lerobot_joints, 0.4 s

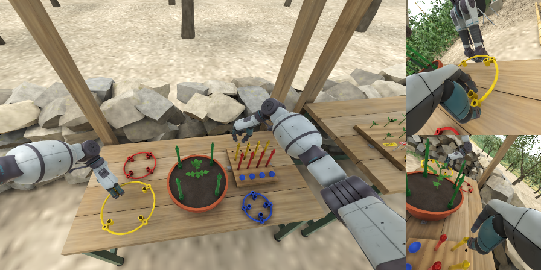R joints 55 27 -37 66 76 -76 -63, 774 -172 225, 0 1 -100, 20 98 0, 7, tips 21 39 153, 23 78 155, 9 55 93. L joints 67 61 -94 72 120 -71 -129, 500 480 93, 1 0 -100, 57 82 1, 36, tips 22 -29 153, 35 -87 155, 8 -84 154. Torso joints 548. Head 3 46. Camera 136 4 909, 70 4 -72, 5 -100 0
{"right_j1.pos": 55.3, "right_j2.pos": 26.6, "right_j3.pos": -37.1, "right_j4.pos": 66.0, "right_j5.pos": 75.5, "right_j6.pos": -75.7, "right_j7.pos": -63.4, "right_grip.pos": 6, "right_thumb_x.pos": 21.1, "right_thumb_y.pos": 38.7, "right_thumb_z.pos": 153.0, "right_index_x.pos": 23.4, "right_index_y.pos": 77.8, "right_index_z.pos": 155.1, "right_middle_x.pos": 8.6, "right_middle_y.pos": 54.6, "right_middle_z.pos": 92.7, "left_j1.pos": 66.9, "left_j2.pos": 61.1, "left_j3.pos": -94.1, "left_j4.pos": 72.3, "left_j5.pos": 119.5, "left_j6.pos": -70.5, "left_j7.pos": -128.8, "left_grip.pos": 31, "left_thumb_x.pos": 21.6, "left_thumb_y.pos": -29.1, "left_thumb_z.pos": 152.9, "left_index_x.pos": 34.7, "left_index_y.pos": -87.2, "left_index_z.pos": 154.5, "left_middle_x.pos": 8.0, "left_middle_y.pos": -84.4, "left_middle_z.pos": 154.0, "t1.pos": 548.3, "pan.pos": 2.9, "tilt.pos": 45.9}

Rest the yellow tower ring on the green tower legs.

{"right_j1.pos": 55.1, "right_j2.pos": 26.6, "right_j3.pos": -37.2, "right_j4.pos": 66.0, "right_j5.pos": 75.5, "right_j6.pos": -75.6, "right_j7.pos": -63.4, "right_grip.pos": 6, "right_thumb_x.pos": 21.1, "right_thumb_y.pos": 38.8, "right_thumb_z.pos": 153.0, "right_index_x.pos": 23.3, "right_index_y.pos": 77.7, "right_index_z.pos": 155.1, "right_middle_x.pos": 8.6, "right_middle_y.pos": 54.6, "right_middle_z.pos": 92.5, "left_j1.pos": 73.5, "left_j2.pos": 66.4, "left_j3.pos": -92.5, "left_j4.pos": 82.8, "left_j5.pos": 118.5, "left_j6.pos": -75.7, "left_j7.pos": -120.2, "left_grip.pos": 18, "left_thumb_x.pos": 24.5, "left_thumb_y.pos": -58.0, "left_thumb_z.pos": 144.1, "left_index_x.pos": 31.7, "left_index_y.pos": -71.0, "left_index_z.pos": 150.6, "left_middle_x.pos": 8.4, "left_middle_y.pos": -70.5, "left_middle_z.pos": 149.2, "t1.pos": 548.8, "pan.pos": 3.0, "tilt.pos": 45.9}
